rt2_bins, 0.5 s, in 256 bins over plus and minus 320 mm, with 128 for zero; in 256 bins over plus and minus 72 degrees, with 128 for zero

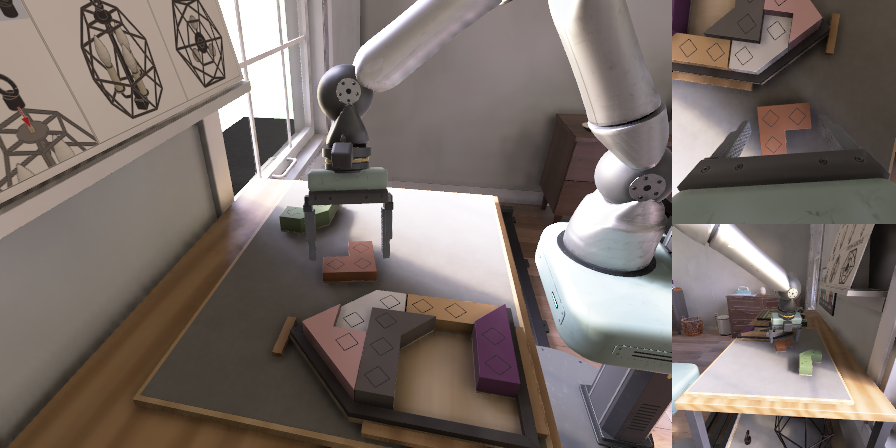R 493 253 48, -9 33 -94, 97 24 -1, 97. Base. Camera 394 724 392, 21 -83 -53, -97 -23 -2

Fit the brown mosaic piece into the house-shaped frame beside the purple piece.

0 128 130 124 128 128 128 29 128 128 128
